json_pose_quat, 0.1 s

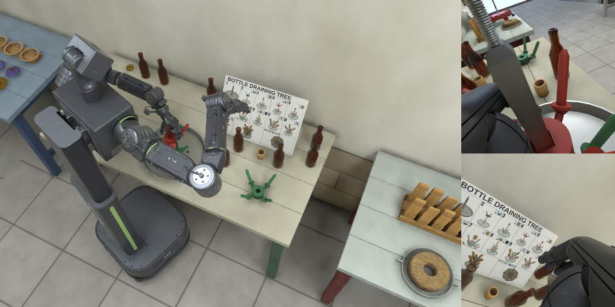R 440 -330 436, 0 0 -100, 100 0 0, 81, tips 13 -10 103, 18 89 104, 3 90 105, -11 90 102, -24 88 86. L 301 -36 153, -38 -14 -92, -36 93 0, 70, tips 12 2 104, 19 -81 106, 5 -81 105, -8 -35 48, -19 -35 44. Base. Camera -283 -1038 1727, 38 39 -84, 70 -72 -1
{"right": {"position": [0.440, -0.330, 0.436], "rotation": [0.001, -0.707, -0.707, 0.001], "gripper": 0.081, "thumb": [0.013, -0.010, 0.103], "index": [0.018, 0.089, 0.104], "middle": [0.003, 0.090, 0.105], "ring": [-0.011, 0.090, 0.102], "little": [-0.024, 0.088, 0.086]}, "left": {"position": [0.301, -0.036, 0.153], "rotation": [0.202, 0.177, -0.963, 0.035], "gripper": 0.070, "thumb": [0.012, 0.002, 0.104], "index": [0.019, -0.081, 0.106], "middle": [0.005, -0.081, 0.105], "ring": [-0.008, -0.035, 0.048], "little": [-0.019, -0.035, 0.044]}, "base": [0.000, 0.000, 0.000]}

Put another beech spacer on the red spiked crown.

{"right": {"rotation": [0.001, -0.707, -0.707, 0.000]}, "left": {"position": [0.317, -0.028, 0.193], "rotation": [0.204, 0.187, -0.960, 0.039], "gripper": 0.081, "thumb": [0.012, 0.010, 0.103], "index": [0.019, -0.088, 0.105], "middle": [0.005, -0.090, 0.105], "ring": [-0.008, -0.034, 0.052], "little": [-0.018, -0.033, 0.047]}}
